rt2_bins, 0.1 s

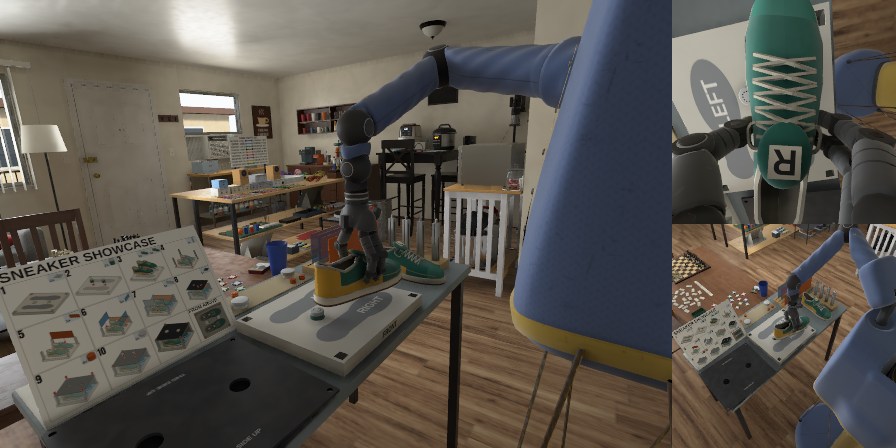R 599 -101 141, 0 0 -100, -98 18 0, 70, tips 0 -46 176, 15 47 178, -15 46 178. Base. Camera 54 610 476, 64 -74 -23, -76 -65 -4

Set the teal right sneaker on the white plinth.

0 125 137 125 128 128 141 163 128 128 128 128 128 128 128 128 128 128 128 128
